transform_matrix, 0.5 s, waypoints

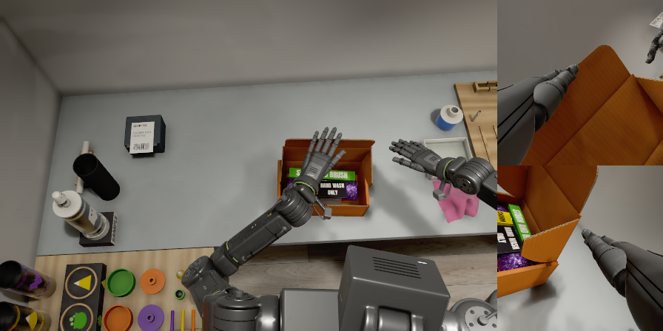R 503 -226 984, 3 18 -98, 82 56 13, 24, tips 47 87 62, 23 120 82, 3 128 86, -15 123 80, -34 103 71. L 513 8 1034, 58 -26 -77, -70 33 -63, 26, tips 47 -87 63, 22 -122 79, 4 -129 85, -15 -123 81, -34 -107 67. Base. Camera -1 148 2113, 42 6 -91, 4 -100 -5
right matrix: -0.578 0.815 0.032 0.503 0.806 0.565 0.176 -0.226 0.126 0.128 -0.984 0.984; gripper: 0.024; thumb: 0.047 0.087 0.062; index: 0.023 0.120 0.082; middle: 0.003 0.128 0.086; ring: -0.015 0.123 0.080; little: -0.034 0.103 0.071
left matrix: -0.421 -0.699 0.578 0.513 -0.907 0.329 -0.262 0.008 -0.007 -0.635 -0.773 1.034; gripper: 0.026; thumb: 0.047 -0.087 0.063; index: 0.022 -0.122 0.079; middle: 0.004 -0.129 0.085; ring: -0.015 -0.123 0.081; little: -0.034 -0.107 0.067
base: 0.000 0.000 0.000

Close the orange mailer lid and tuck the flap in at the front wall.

right matrix: -0.517 0.855 -0.026 0.568 0.829 0.508 0.234 -0.165 0.213 0.100 -0.972 0.990; thumb: 0.046 0.087 0.063; index: 0.022 0.120 0.082; little: -0.033 0.104 0.071
left matrix: -0.416 -0.562 0.715 0.488 -0.905 0.331 -0.267 0.008 -0.086 -0.758 -0.647 0.972; gripper: 0.025; index: 0.022 -0.119 0.082; middle: 0.004 -0.129 0.086; ring: -0.015 -0.121 0.083; little: -0.034 -0.100 0.074
